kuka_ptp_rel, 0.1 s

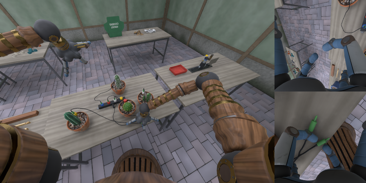R joints 23 80 -131 116 59 -59 -83, 442 -37 8, 0 0 -100, -99 -15 0, 27, tips 0 -23 163, 146 0 157, 0 23 163, -146 0 157. L joints 77 100 -79 121 71 -79 114, 700 448 518, 56 18 -81, -29 -87 -39, 25, tips 0 22 163, 144 0 159, 0 -23 163, -140 0 163. Torso joints 447. Base. Camera 113 5 887, 63 2 -77, 3 -100 0

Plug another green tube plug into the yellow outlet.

R: PTP_REL {A1 0.53, A2 -0.73, A3 0.19, A4 0.07, A5 -0.49, A6 -0.65, A7 2.66}
R: GRIP(22.4)
L: GRIP(25.7)
